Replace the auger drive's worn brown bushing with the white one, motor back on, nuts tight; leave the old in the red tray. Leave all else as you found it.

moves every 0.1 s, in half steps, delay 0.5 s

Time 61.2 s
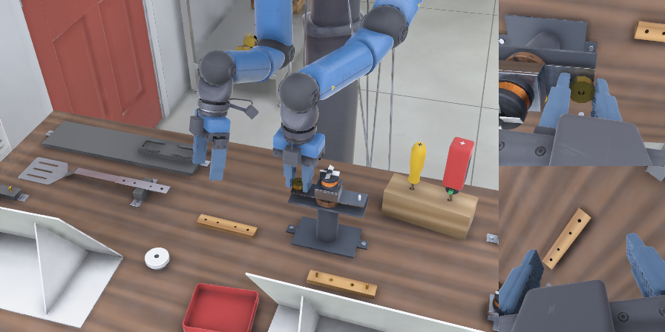C539 R463721514484593466456524587094e504695602 L513717495500600500406500533027e563659557

L501500498500392500500
L501500498500392500500
L501500498500390500500
L501498498500390500500
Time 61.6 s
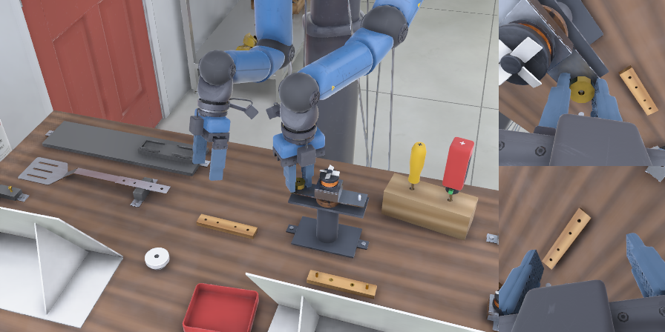C539 R463721514484593466456524587094e504695602 L513717495500600500412500453027e563659557

L500498500500392500500
L500500500500392500500
L500500500500416500500
L500500500500460500500
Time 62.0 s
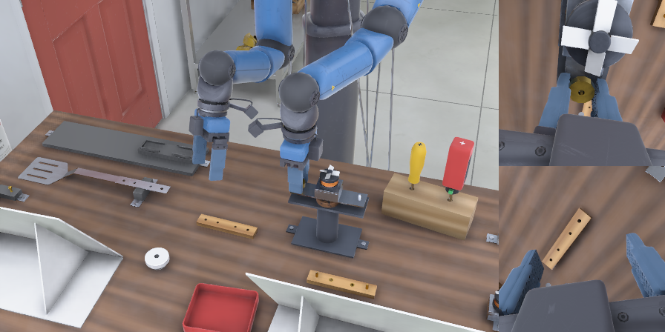C539 R463721514484593466456524587094e504695602 L513717495500600500474500404027e563660557

L500500500500490500500
hold
hold
L500500500500500500510
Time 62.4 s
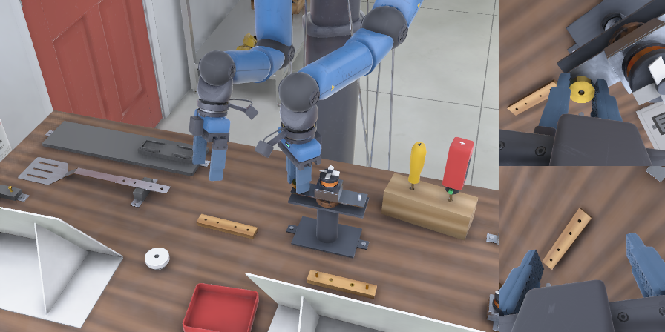C539 R463721514484593466456524587094e504695602 L513717495500600500551500414027e563660557

L500500500500500500508
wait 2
L500498500500524500500
L500498500500568500500
L500498500500598500500
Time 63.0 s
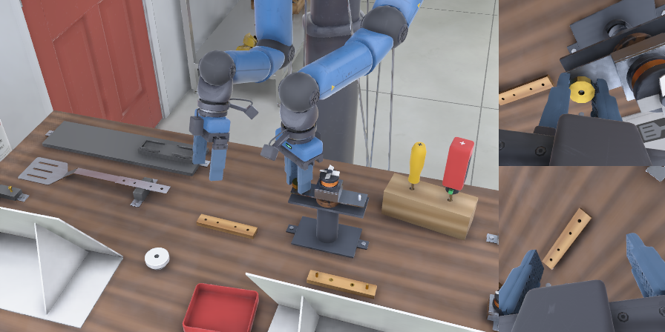C539 R463721514484593466456524587094e504695602 L513717495500600500559500420027e563660557

L502500501500608500500
L502500501500608500500
L500500500500608500500
L500500500500608500500
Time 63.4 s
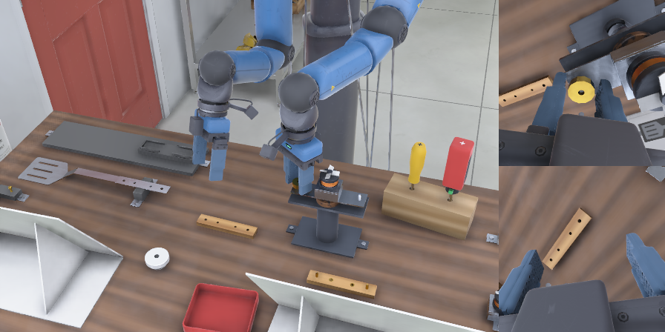C539 R463721514484593466456524587094e504695602 L513717495500600500553500415035e563660557

L500500500500608500500
L500500500500608500500
L500498500500610500500
L500498500500610500500
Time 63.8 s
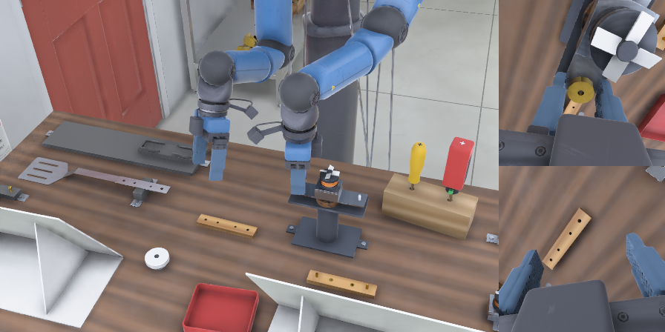C539 R463721514484593466456524587094e504695602 L513717495500600500479500402035e563660557

L500500500500608500500
L501500503498608499500
L501500503498608499500
L500500500500608500500
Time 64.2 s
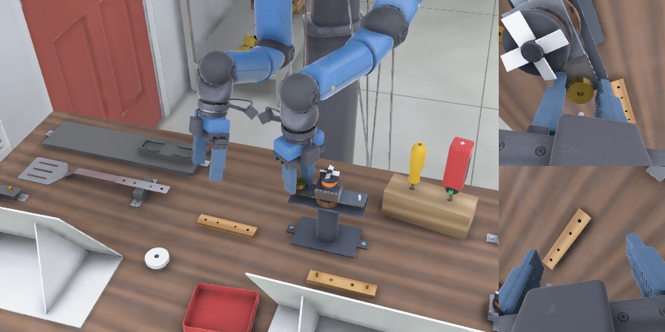C539 R463721514484593466456524587094e504695602 L513717495500600500414500449035e563659557

L500498500500608500500
L500498500500608500500
L500500500500608500500
L500500500500608500500
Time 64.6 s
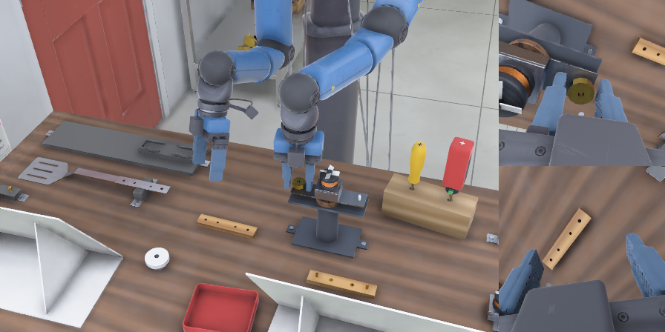C539 R463721514484593466456524587094e504695602 L513717495500600500404500529035e563660557

L500500500498608499500
L500498500498608499500
L499500502500608500500
L500500500500608500500
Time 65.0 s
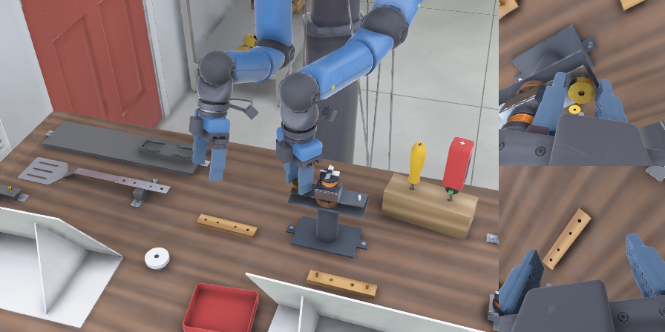C539 R463721514484593466456524587094e504695602 L513717495500600500456500590035e563660557

L502500501500608500500
L502498501500608500500
L500500500500610500500
L500500500500610500500
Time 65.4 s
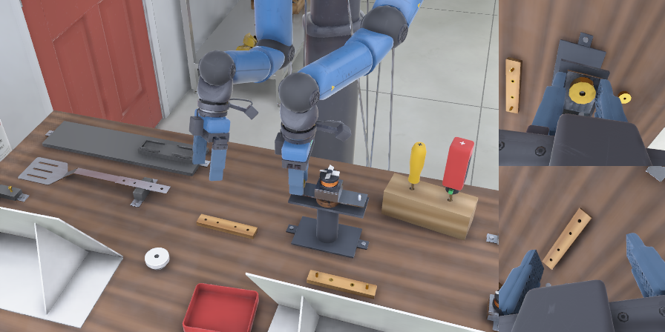C539 R463721514484593466456524587094e504695602 L513717495500600500535500593035e563660557

L500498500500608500500
L500498500500582500500
L500500500500540500500
hold
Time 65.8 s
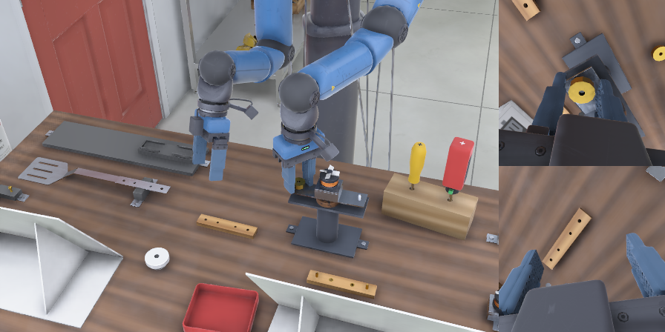C539 R463721514484593466456524587094e504695602 L513717495500600500593500538035e563660557

hold
L500498500500500500484
hold
hold
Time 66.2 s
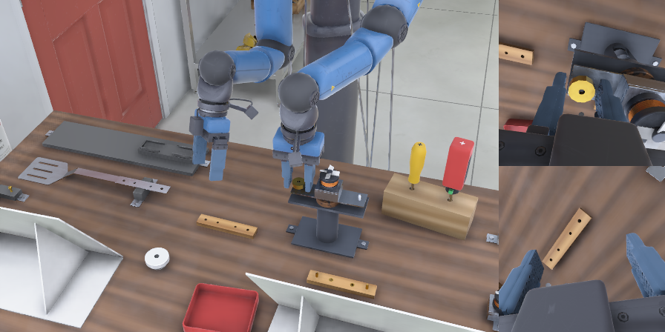C539 R463721514484593466456524587094e504695602 L513717495500600500593500464035e563659557

hold
hold
hold
L499500502500474500500
L499500502500432500500
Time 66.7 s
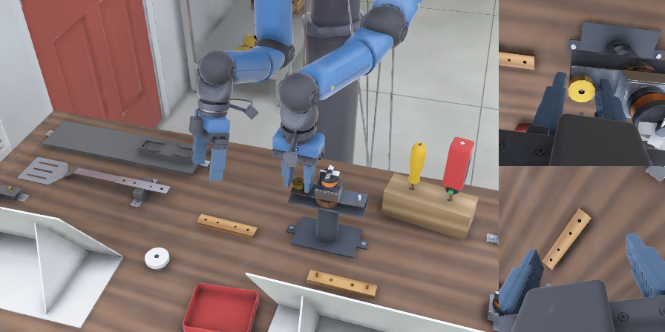C539 R463721514484593466456524587094e504695602 L513717495500600500592500460035e563659557

L499500502500402500500
L499500502500392500500
L499500502500392500500
L499500502500392500500
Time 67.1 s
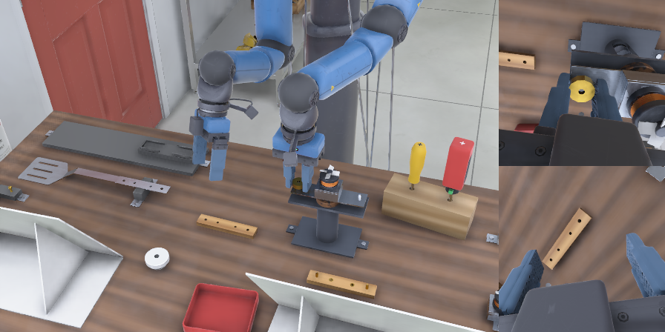C539 R463721514484593466456524587094e504695602 L513717495500600500592500460027e563659557

L499500502500392500500
L497500501500392500500
L497500501500390500500
L497500501500392500500
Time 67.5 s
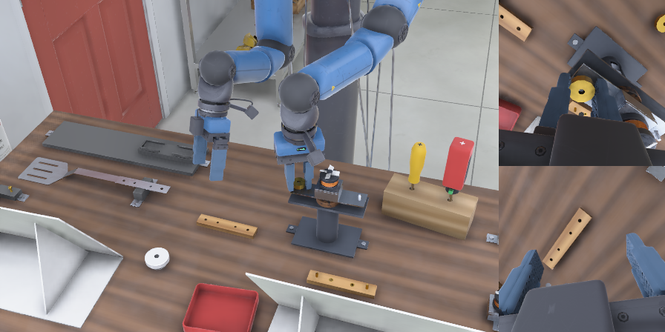C539 R463721514484593466456524587094e504695602 L513717495500600500597500523027e563659557

L497500501500392500500
L498500499500392500500
L496500498500392500500
L496500498500392500500
